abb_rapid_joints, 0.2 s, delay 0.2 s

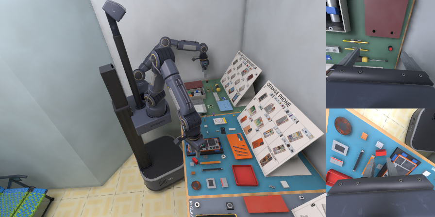R joints 64 15 -23 103 7 43 -100, 104 -604 77, 0 0 -100, -18 98 0, 30. L joints -13 59 6 55 -25 74 0, 616 73 123, 0 0 -100, 42 91 0, 110. Torso joints 498. Base. Camera -136 -1088 766, 21 79 -57, 91 -37 -19
T_ROB_R: MoveAbsJ [63.9,15.3,-23.4,102.7,6.8,43.3,-100.1], vmax, fine, tool0;
T_ROB_R: g_MoveTo 29.7;
T_ROB_L: MoveAbsJ [-12.9,59.0,5.7,54.9,-25.3,73.7,0.2], vmax, fine, tool0;
T_ROB_L: g_MoveTo 110.0;
Set_torso [497.7];
Set_base [0.0,0.0,0.0];

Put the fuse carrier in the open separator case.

T_ROB_R: MoveAbsJ [65.3,17.5,-22.9,103.0,8.4,40.7,-101.9], vmax, fine, tool0;
T_ROB_L: MoveAbsJ [-12.9,59.0,5.7,55.0,-25.3,73.6,0.2], vmax, fine, tool0;
Set_base [0.1,0.1,0.0];
